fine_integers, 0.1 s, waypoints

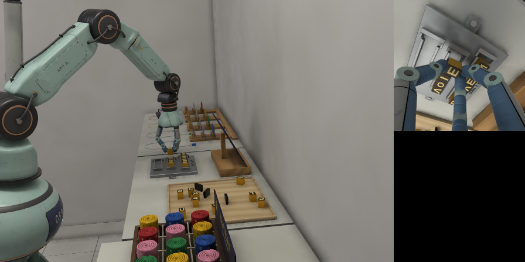R 409 383 866, 0 2 -100, 100 -1 0, 14, tips 0 -27 148, 7 6 147, -7 6 147. Base. Camera 403 -1138 1326, 6 96 -25, 99 -8 -6
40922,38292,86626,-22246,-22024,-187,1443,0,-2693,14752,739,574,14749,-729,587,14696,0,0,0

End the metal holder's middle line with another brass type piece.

40863,38210,86461,-22234,-22025,-94,98,0,-1233,14172,541,-412,14443,-428,-395,14316,29,-48,3
